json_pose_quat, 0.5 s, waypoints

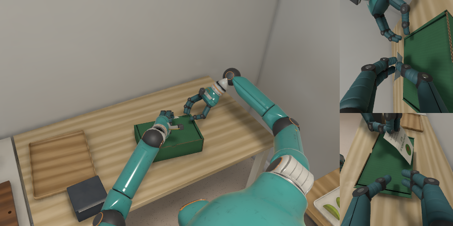R 541 -389 140, 30 64 -70, 95 -23 20, 21, tips 0 -20 145, 12 19 147, -12 19 147. L 551 -277 174, 48 -78 -41, -42 20 -88, 0, tips 0 6 145, 12 -6 146, -12 -7 146. Base. Camera -105 351 1028, 54 -51 -67, -67 -74 3
{"right": {"position": [0.541, -0.389, 0.140], "rotation": [0.159, -0.700, -0.601, -0.351], "gripper": 0.021, "thumb": [0.000, -0.020, 0.145], "index": [0.012, 0.019, 0.147], "middle": [-0.012, 0.019, 0.147]}, "left": {"position": [0.551, -0.277, 0.174], "rotation": [0.079, -0.330, 0.772, -0.538], "gripper": 0.000, "thumb": [0.000, 0.006, 0.145], "index": [0.012, -0.006, 0.146], "middle": [-0.012, -0.007, 0.146]}, "base": [0.000, 0.000, 0.000]}

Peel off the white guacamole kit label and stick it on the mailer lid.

{"right": {"gripper": 0.022, "thumb": [0.000, -0.020, 0.146]}, "left": {"position": [0.541, -0.272, 0.140], "rotation": [0.039, -0.382, 0.764, -0.519], "thumb": [0.000, -0.001, 0.140], "index": [0.012, 0.002, 0.143], "middle": [-0.012, -0.001, 0.144]}}
